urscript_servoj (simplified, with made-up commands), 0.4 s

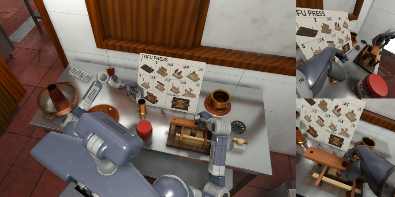R joints 40 53 -46 94 59 -86 18, 540 -145 166, -11 36 -93, 96 29 0, 34, tips 14 21 124, 23 70 126, 7 71 125, -10 43 56, -22 42 51. L joints 63 57 -56 87 98 -80 12, 501 210 201, -23 -73 -64, -96 30 0, 37, tips 15 -21 125, 23 -73 126, 6 -73 125, -10 -40 66, -22 -40 59. Torso joints 624. Base. Camera -107 -258 1179, 51 34 -79, 53 -85 -2
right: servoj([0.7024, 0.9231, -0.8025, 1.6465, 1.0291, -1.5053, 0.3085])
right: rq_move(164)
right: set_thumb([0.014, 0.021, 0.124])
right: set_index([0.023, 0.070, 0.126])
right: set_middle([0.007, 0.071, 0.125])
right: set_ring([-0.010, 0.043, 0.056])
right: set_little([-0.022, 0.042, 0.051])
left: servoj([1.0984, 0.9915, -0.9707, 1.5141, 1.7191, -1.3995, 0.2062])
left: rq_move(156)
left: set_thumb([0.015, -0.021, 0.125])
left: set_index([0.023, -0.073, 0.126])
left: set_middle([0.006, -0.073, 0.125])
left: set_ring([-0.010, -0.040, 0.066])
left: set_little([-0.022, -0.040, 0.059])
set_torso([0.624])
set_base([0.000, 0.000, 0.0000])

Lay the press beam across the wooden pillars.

right: servoj([0.7078, 0.9008, -0.8115, 1.6465, 1.0164, -1.4916, 0.2949])
right: rq_move(204)
right: set_thumb([0.017, 0.034, 0.122])
right: set_index([0.022, 0.063, 0.125])
right: set_middle([0.006, 0.065, 0.123])
right: set_ring([-0.011, 0.042, 0.056])
right: set_little([-0.021, 0.041, 0.052])
left: rq_move(158)
left: set_middle([0.006, -0.072, 0.125])
left: set_little([-0.021, -0.040, 0.059])
set_base([0.000, 0.000, 0.0004])
